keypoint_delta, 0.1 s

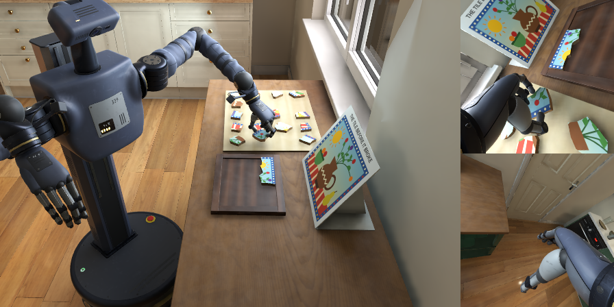R -363 578 581, 0 100 0, 77 0 -64, 96, tips 15 -12 123, 21 106 124, 4 106 125, -13 107 122, -28 104 102. L 115 839 1214, 0 100 0, -78 0 63, 29, tips 17 -17 107, 16 -77 108, 6 -45 63, -10 -42 57, -22 -42 51. Base. Camera 891, -1 61 79, 100 1 0

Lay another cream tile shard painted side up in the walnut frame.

R500500500 L501486471517500496481500504t499493498i501508498m500500500r500499499l500500499
